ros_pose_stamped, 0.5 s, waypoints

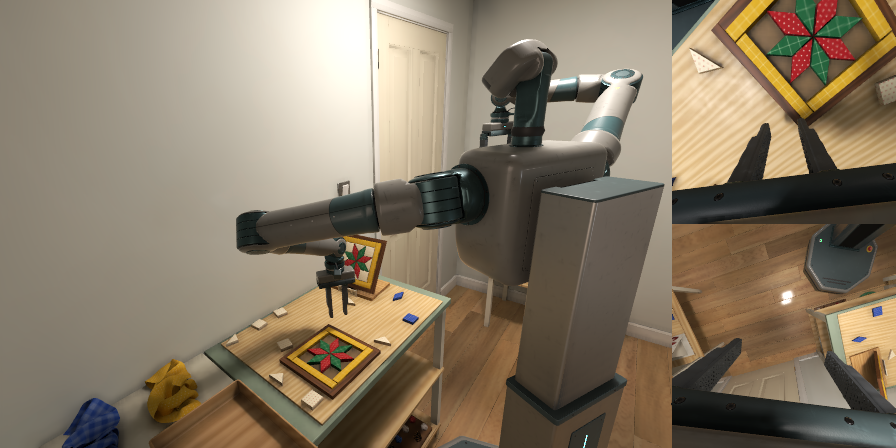R 489 -409 532, 0 0 -100, 0 100 0, 128. L 472 320 87, 0 0 -100, 14 99 0, 42. Base. Camera -470 687 763, 88 -36 -32, -39 -92 -6
right_pose: {position: {x: 0.4891, y: -0.4094, z: 0.5316}, orientation: {x: 0.000, y: -1.000, z: 0.001, w: 0.001}}
right_gripper: {position: 0.1280}
left_pose: {position: {x: 0.4721, y: 0.3202, z: 0.0872}, orientation: {x: -0.070, y: -0.998, z: 0.000, w: 0.002}}
left_gripper: {position: 0.0417}
base: {forward: 0.0000, left: 0.0000, turn_left: 0.000}

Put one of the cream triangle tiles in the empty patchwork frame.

right_pose: {position: {x: 0.4893, y: -0.4100, z: 0.5313}, orientation: {x: 0.000, y: -1.000, z: 0.000, w: 0.000}}
left_pose: {position: {x: 0.5999, y: 0.2247, z: 0.0652}, orientation: {x: 0.015, y: -1.000, z: 0.001, w: 0.002}}
base: {forward: 0.0001, left: 0.0001, turn_left: 0.000}
